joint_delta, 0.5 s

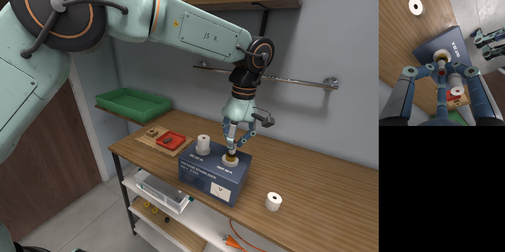R joints 51 31 68 9 75 -160, 370 -442 189, 0 1 -100, -28 96 1, 15, tips 0 -16 146, 14 8 146, -13 8 146. Torso joints 144. Base. Camera -73 -426 486, 83 23 -50, 28 -96 2

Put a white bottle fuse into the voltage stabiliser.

R496509527501463497485t500510495i487493493m513493493 B500500500
